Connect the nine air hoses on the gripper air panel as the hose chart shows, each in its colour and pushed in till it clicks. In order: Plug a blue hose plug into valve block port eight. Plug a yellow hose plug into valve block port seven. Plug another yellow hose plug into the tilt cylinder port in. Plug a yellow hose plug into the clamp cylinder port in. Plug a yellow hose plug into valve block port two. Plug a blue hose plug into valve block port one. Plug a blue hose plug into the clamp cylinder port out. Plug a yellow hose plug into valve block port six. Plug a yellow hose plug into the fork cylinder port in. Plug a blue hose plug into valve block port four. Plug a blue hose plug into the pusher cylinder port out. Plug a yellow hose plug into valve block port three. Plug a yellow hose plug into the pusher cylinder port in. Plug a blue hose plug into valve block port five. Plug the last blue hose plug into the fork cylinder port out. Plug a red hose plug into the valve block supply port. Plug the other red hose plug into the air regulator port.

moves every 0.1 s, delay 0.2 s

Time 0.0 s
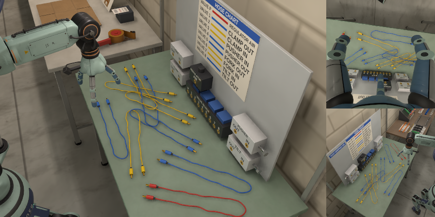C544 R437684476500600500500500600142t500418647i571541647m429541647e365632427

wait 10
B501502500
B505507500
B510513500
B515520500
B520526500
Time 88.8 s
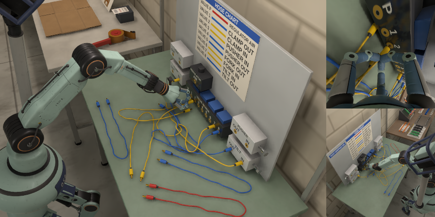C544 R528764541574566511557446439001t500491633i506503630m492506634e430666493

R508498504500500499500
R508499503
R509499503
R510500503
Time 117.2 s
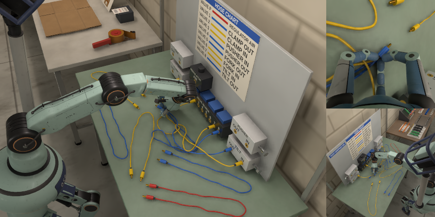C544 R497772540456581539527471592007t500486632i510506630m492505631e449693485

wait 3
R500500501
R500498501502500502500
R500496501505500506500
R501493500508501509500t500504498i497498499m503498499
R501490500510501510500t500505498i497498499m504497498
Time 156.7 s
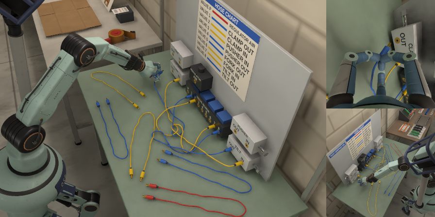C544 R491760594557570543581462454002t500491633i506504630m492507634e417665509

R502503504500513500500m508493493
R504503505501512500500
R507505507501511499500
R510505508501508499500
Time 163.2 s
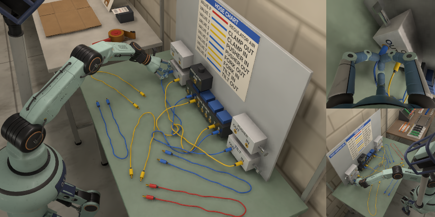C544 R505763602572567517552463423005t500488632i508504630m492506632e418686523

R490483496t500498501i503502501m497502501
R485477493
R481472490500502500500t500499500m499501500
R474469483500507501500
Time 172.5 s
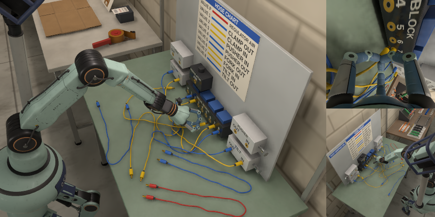C544 R539764503579562501553433448002t500491632i505503629m491507633e434663478

hold
hold
R501500501500499500500
R501499503500498499500t500507496i496497497m509493493
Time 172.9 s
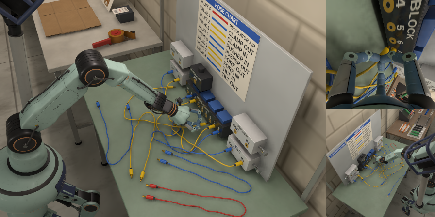C544 R539764503579561501553433448002t500491632i505503629m491507633e435663478

R501498505500497499500i496498498
R500497505500497499500t500506496m508494494
R501497505501497499500t500505497i498498499m507494495
R501498505501497499500i499499499m506495495
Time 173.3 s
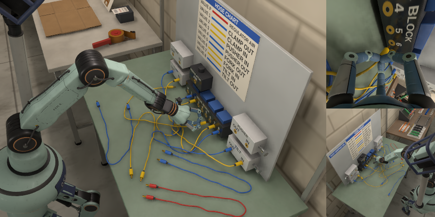C544 R540764505579561503553432449002t500491632i505503629m491507633e435663478

R501498504500498499500
R502500502500499499500
R504501500
R505502498
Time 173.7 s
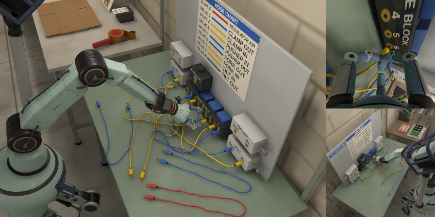C544 R540762507580559506554432451002t500491633i506504630m491507633e434663478

R504502497
R505502498
R506502499i497498499m507494495
R506501500t500506496i497498498m508494494
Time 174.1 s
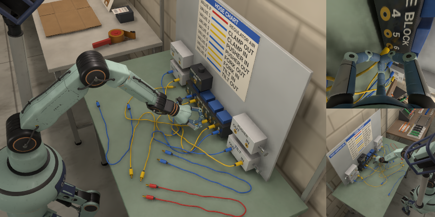C544 R541763506580559506554432451002t500491633i506504630m491507633e435664477

R506500501
R506499502
R501500500i497498499
hold
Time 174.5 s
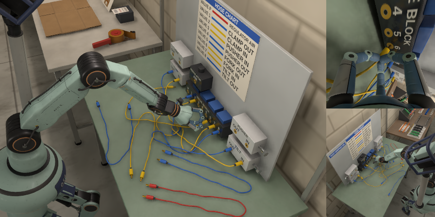C544 R542764505580559506554432451002t500490633i505503629m491506633e436665477

hold
hold
hold
hold
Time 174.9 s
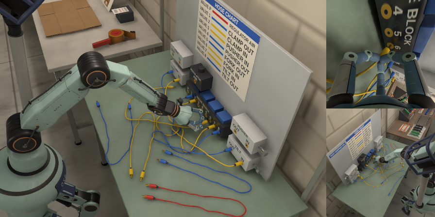C544 R542764505580559506554432451002t500490633i505503629m491506633e436665477

R501500499t500508495i495497497m511493492
R500500499
R498500498t500509494
R496499498i494497496
R494499498
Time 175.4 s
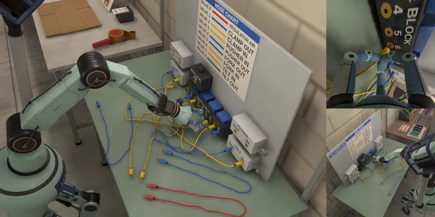C544 R542764505580559506554432451002t500490633i505503629m491506633e436665477

R494499499
R496499500
R497499500
hold
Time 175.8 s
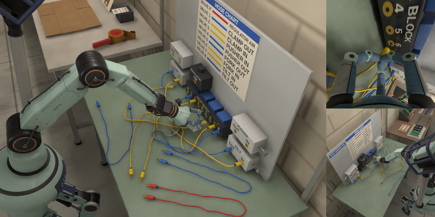C544 R540764504581559506554432451002t500491633i505503630m491506633e435663477

hold
hold
R501500500499500501500
R501499502499500502500t500508495i495497497m510493492
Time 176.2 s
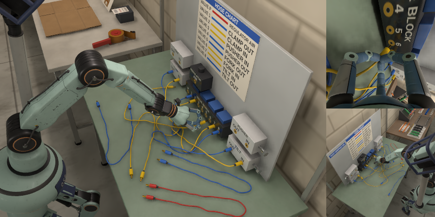C544 R539763504580559506554432451002t500491633i505503630m491507633e434663477

R500498504499500503500t500507495i496497497
R500497505499500503500
R501497505499499503500m509493493
R502499503
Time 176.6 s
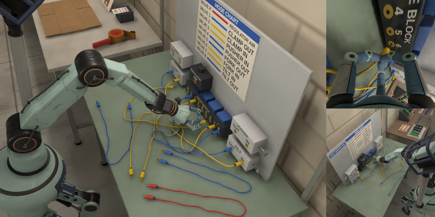C544 R539763505579562505556433452002t500491633i505503630m491507634e434663477

R503501500
R504502498
R505502498
R505502498i496497498
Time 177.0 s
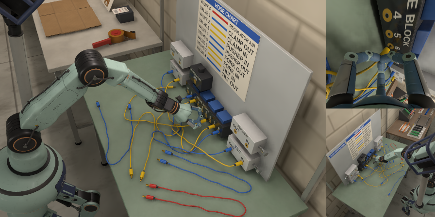C544 R540763506577563506558434453002t500491633i505503630m491507634e434663477

R504502498
R504501499
R504501500
R505500502
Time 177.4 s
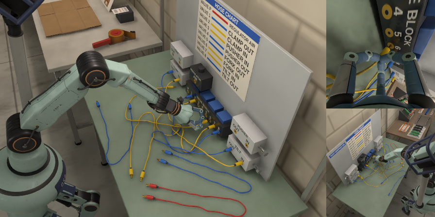C544 R542764505577563506558434452002t500491633i505503630m491506634e435664477

R505499503500500499500
R500500500500500500500
hold
hold
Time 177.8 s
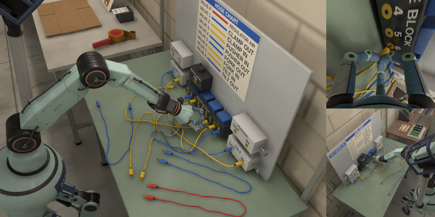C544 R542764505577563506558434452002t500490633i505503630m491506634e436665477

hold
R500500500
hold
hold
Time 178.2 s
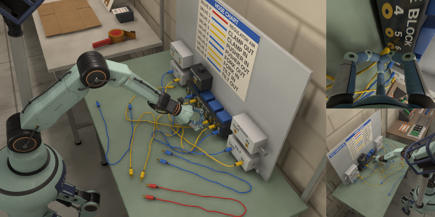C544 R542764505577564506558434452002t500490633i505503630m491506634e436664477

R501499500500500499500
R501499501
R502499502
R502499502
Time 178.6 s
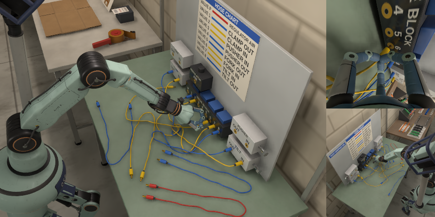C544 R542764505578563506558433452001t500491633i505503630m491506634e436665477

R501500501500500499500
R501500501
hold
hold
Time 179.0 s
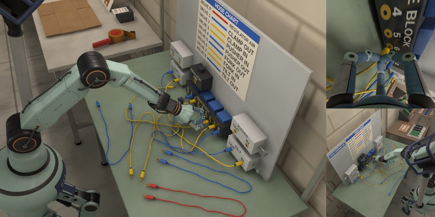C544 R543764506578562506557433452002t500490633i505503630m491506634e436665477

R504500501t500508494i495497496m511493491
R507500503t500510493i494496495m512492490
R508499503i493496495m513492490
R508501503
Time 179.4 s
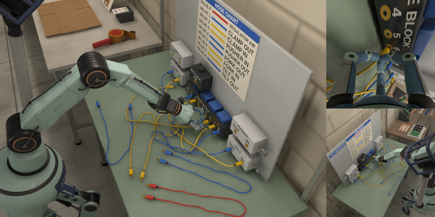C544 R543764506578562506557433452002t500490633i505503630m491506634e436665478

R508500503501500499500
R509500504
R510500503
R510500503
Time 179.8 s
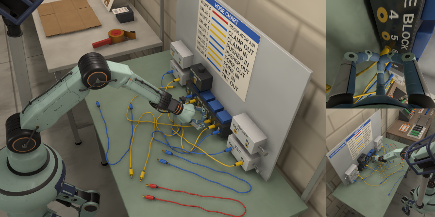C544 R545763507578562506557433452001t500490633i504503629m490505634e437666478

R507500503
R507500503
hold
hold
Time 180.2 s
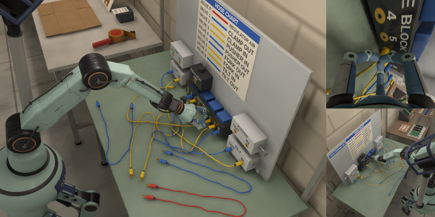C544 R546763507578562506557433452002t500490633i504503629m490505634e437667478

R504500501t500509494i496497497m512494491
R501500500t500503496i502501500m505498495
R500501500t500496498i508504502m498502498
R499500500t500493499i510506503m495503499
R497498499t500492500i509505503m494503500
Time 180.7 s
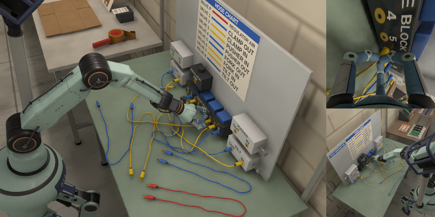C544 R546763507578562506557433452002t500490633i504503629m490505633e437667478

R495496498t500495501
R493490497t500499500m498501500
R490484496t500499500i503501500m498501500
R486477494t500499500i502501500
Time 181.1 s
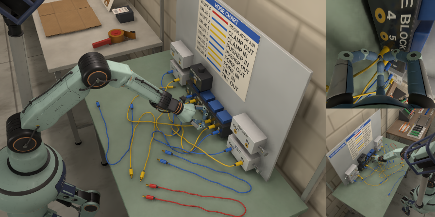C544 R545763507578562506556433452018t500482632i514508632m485508632e436665478

R483473494
R477467494501500500500
R471464494502500501500
R466466494503501503500
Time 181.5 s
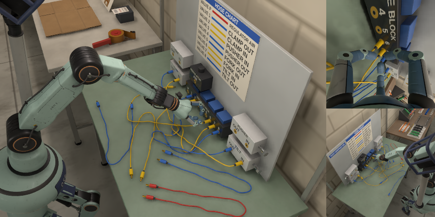C544 R540755505579562506556433452021t500482632i516509632m484509632e430657475

R464468495504502505500
R463471497505501505500
R463474498506501506500
R462477499508501506500
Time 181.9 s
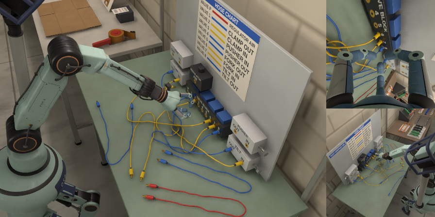C544 R525738502577564508558437448022t500481632i516509632m483509632e415643469

R461479500510500506500
R461482500510500505500
R462484501510500505500
R466489502509500504500
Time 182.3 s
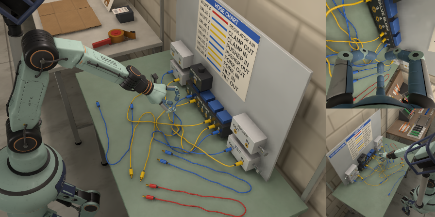C544 R510728502572567514561446442022t500481632i516509632m483509632e399634463

R471492503509500503500
R478495502506500502500
R483496502504499501500
R488498502
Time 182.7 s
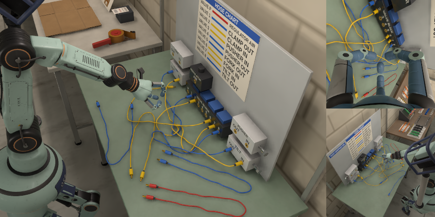C544 R495721502569569524564458435022t500481632i516509632m483509632e385630457

R492499502501499501500
hold
hold
hold
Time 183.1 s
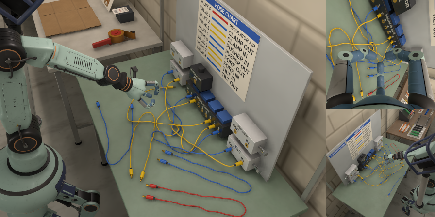C544 R488720503568568528565462434022t500481632i516509632m483509632e380628455

B504501500
B514505500
B524509500
B526510500
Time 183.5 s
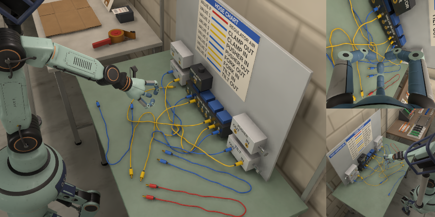C544 R488719503568568528565463434022t500481632i516509632m483509632e381628455

B517506500
hold
hold
hold
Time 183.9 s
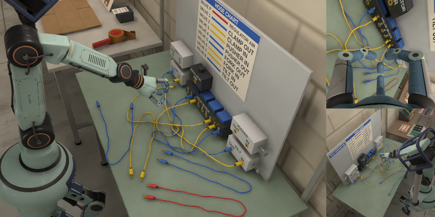C544 R499720507567568528565463434022t500481632i516509632m483509632e390628458

hold
hold
hold
hold
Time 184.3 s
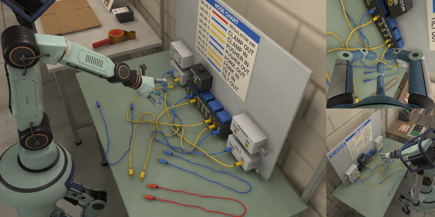C544 R497720507568568528565463434022t500481632i516509632m483509632e389628458

hold
R501501503t500497500i502501500m498501500
R501502506500498500500t500493500i506504500m494504500
R503504514500494499500
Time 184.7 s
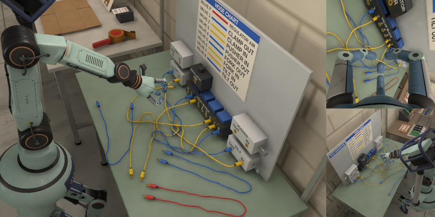C544 R497720507568568528565463434022t500481632i516509632m483509632e390628458

R505507524501490498500
R506512533501486498500
R507514539502482498500
R508515542503479500500
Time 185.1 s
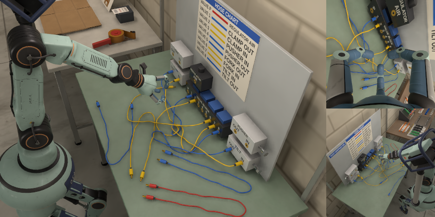C544 R499721513566567534569462439034t500475632i521513632m478513632e394629460

R508516542502478502500
R508517541501478503500
R508517540500478504500
R508518540498478505500
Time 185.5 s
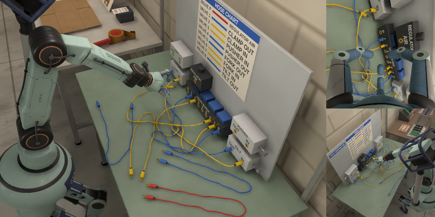C544 R501728532554565553584462461036t500474632i522513632m477513632e407634466

R509518540496479505500
R509519539494481504500
R508519537492482503500
R507520536490483502500
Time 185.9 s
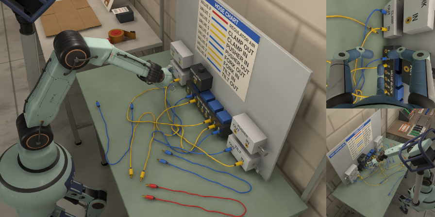C544 R504737551528572564595468495036t500474632i522513632m477513632e422642475

R507522535489485501500
R506526535489487500500
R506528533489489500500
R505528527491492499500
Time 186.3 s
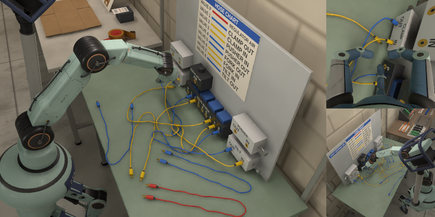C544 R507747567511582556593473522036t500474632i522513632m477513632e434655487

R504529522493495499500
R502524514496498500500
R501520507
R500513503500500500500
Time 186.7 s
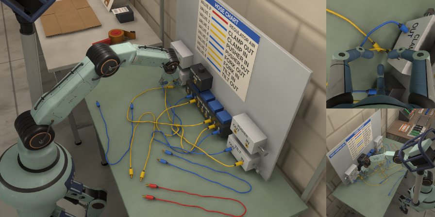C544 R509759578505589546590476536036t500474632i522513632m477513632e441669499

R500508501500500501500
R500504500
R500502500500500500500
hold
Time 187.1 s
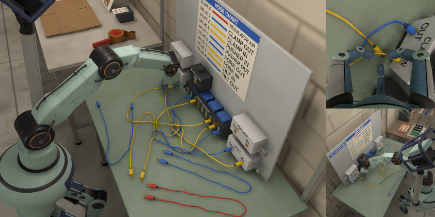C544 R509764579504589545591478536036t500474632i522513632m477513632e443674501

hold
R500501500500498500500
R500503500500495500500
R499505500500493500500
R499506500500492500500
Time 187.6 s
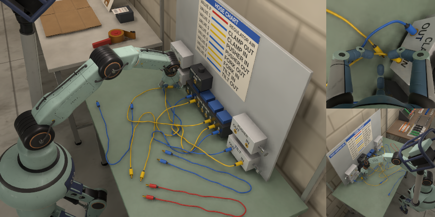C544 R509765579504589545590477536036t500474632i522513632m477513632e443675502

R500506500500494500500t500499501
R500506501
R500505502t500498501
R500506502t500498501
